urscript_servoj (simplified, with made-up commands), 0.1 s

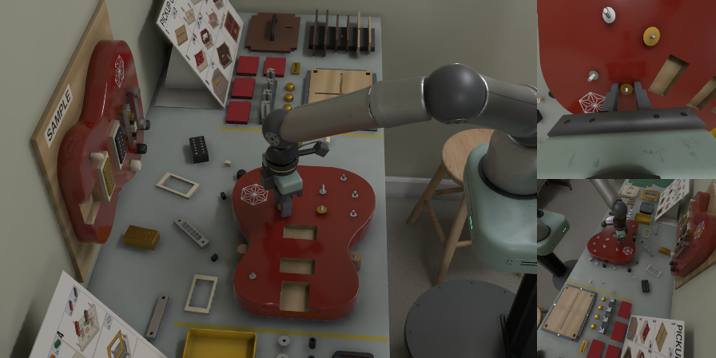R joints -51 51 -55 102 50 56 127, 551 117 72, 0 0 -100, -47 88 0, 27. Torso joints 506. Base. Camera 457 1173 1207, 8 -70 -70, -100 -10 -2
servoj([-0.8956, 0.8923, -0.9597, 1.7729, 0.8786, 0.9731, 2.2225])
rq_move(192)
set_torso([0.506])
set_base([0.000, 0.000, 0.0000])

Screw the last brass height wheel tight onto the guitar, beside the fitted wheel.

servoj([-0.8496, 0.8418, -0.8781, 1.7735, 0.7974, 0.9262, 1.8060])
